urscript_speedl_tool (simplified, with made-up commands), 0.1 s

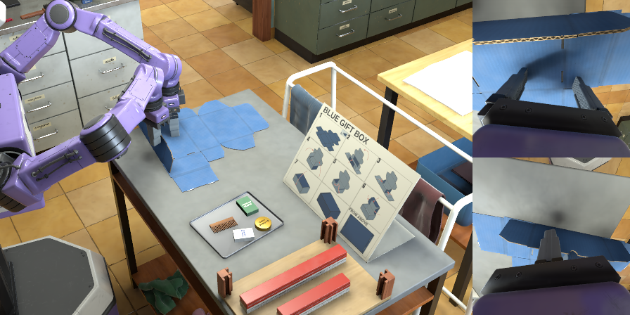R -253 1078 1403, -1 100 0, -76 0 65, 0. L -217 1125 1549, 1 100 0, -21 0 98, 90. Base. Camera 1140, -1 63 77, 100 1 0

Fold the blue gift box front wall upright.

right: speedl(in_tool([-0.056, -0.001, 0.057, -0.11, 0.00, 1.05]), a=5)
right: rq_move(255)
left: speedl(in_tool([0.000, 0.000, 0.000, 0.00, 0.00, 0.00]), a=5)
left: rq_move(10)
set_base([0.000, 0.000, 0.00])
